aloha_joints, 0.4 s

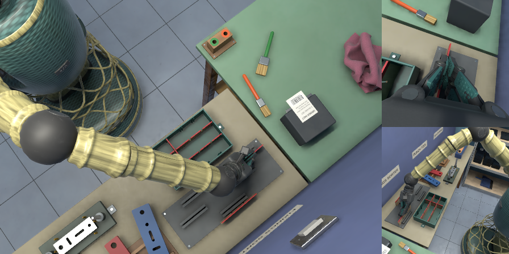R joints 128 -8 23 81 34 -35 91, 848 190 69, 8 59 -81, 99 -14 0, 2. Torso joints 583. Camera 813 -39 1343, -13 14 -98, 75 67 -1
[2.236, -0.132, 0.398, 1.415, 0.588, -0.619, 1.582, 0.02, 0.583]

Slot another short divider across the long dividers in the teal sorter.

[2.247, -0.133, 0.398, 1.417, 0.588, -0.626, 1.588, 0.00, 0.583]
